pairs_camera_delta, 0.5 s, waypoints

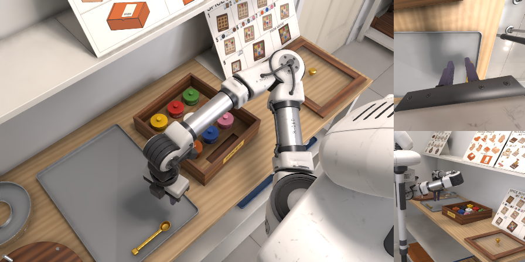R -77 176 945, -1 58 82, 82 47 -33, 27. Base. Camera 967, 1 -58 -82

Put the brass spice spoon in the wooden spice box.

position x=-51 y=+88 z=-32 rotation rx=-0.1 ry=+7.5 rz=+10.7 | base forward=+0 left=+0 turn_left=+0.0
